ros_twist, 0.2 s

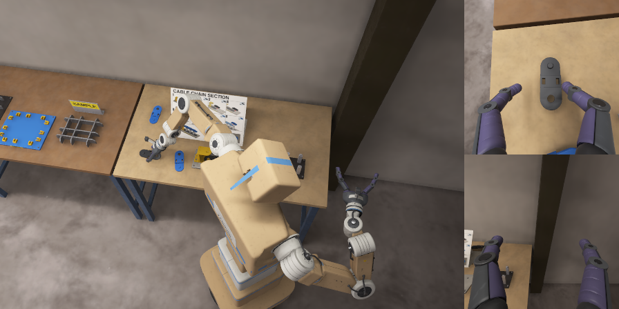R 423 -92 530, 67 74 -7, 75 -66 8, 126, tips 0 -74 146, 0 74 147. L -242 681 66, -43 37 -83, 66 75 -1, 68, tips 0 43 146, 0 -42 147. Base. Camera -322 -475 1895, 22 44 -87, 88 -47 -1

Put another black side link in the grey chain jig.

right_twist: {linear: {x: 0.000, y: 0.000, z: 0.000}, angular: {x: 0.00, y: 0.00, z: 0.00}}
right_gripper: {position: 0.126}
right_thumb: {thumb_x: 0.000, thumb_y: 0.000, thumb_z: 0.000}
right_index: {index_x: 0.000, index_y: 0.000, index_z: 0.000}
left_twist: {linear: {x: 0.013, y: 0.105, z: -0.050}, angular: {x: -0.05, y: -0.07, z: -0.20}}
left_gripper: {position: 0.068}
left_thumb: {thumb_x: 0.000, thumb_y: 0.000, thumb_z: 0.000}
left_index: {index_x: 0.000, index_y: 0.000, index_z: 0.000}
cmd_vel: {linear: {x: 0.000, y: 0.000}, angular: {z: 0.00}}
